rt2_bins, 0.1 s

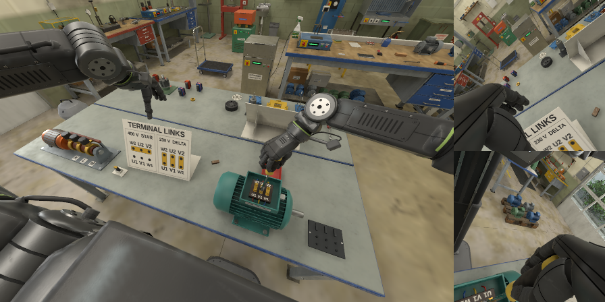R 423 -22 409, -2 1 -100, -64 76 2, 19, tips 16 23 104, 18 52 105, 3 56 105, -11 47 101, -23 50 92. L 443 369 528, 0 0 -100, -98 -21 0, 81, tips 13 10 103, 18 -89 104, 3 -90 105, -11 -90 102, -24 -88 86. Base. Camera 126 26 801, 61 21 -77, 33 -94 0

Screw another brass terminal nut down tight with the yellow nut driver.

0 128 128 126 128 128 125 243 128 128 128 128 128 128 128 128 128 128 128 128 128 128 128 128 128 128 128 128 128 0 128 128 128 128 128 128 128 128 128 128 128 128 128 128 128 128 128 128
